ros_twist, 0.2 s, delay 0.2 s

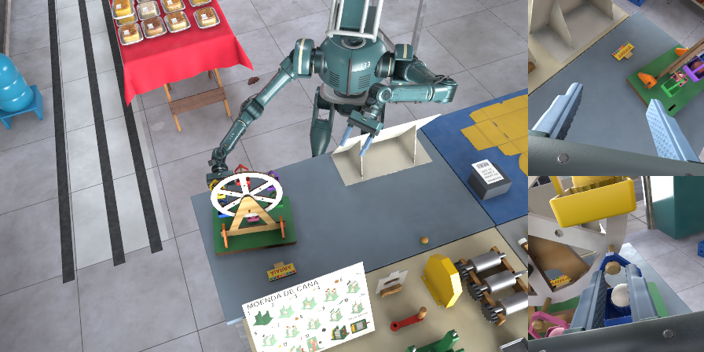R 734 -439 170, 94 30 -14, 31 -95 -1, 22. L 608 51 424, 65 -34 -68, -46 -89 0, 68. Base. Camera 1655 69 1631, -58 -20 -79, -21 97 -9

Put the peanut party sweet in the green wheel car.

right_twist: {linear: {x: -0.122, y: 0.000, z: 0.030}, angular: {x: -0.05, y: 0.05, z: 0.00}}
right_gripper: {position: 0.050}
left_twist: {linear: {x: 0.000, y: 0.000, z: 0.000}, angular: {x: 0.00, y: 0.00, z: 0.00}}
left_gripper: {position: 0.068}
cmd_vel: {linear: {x: 0.000, y: 0.000}, angular: {z: 0.00}}
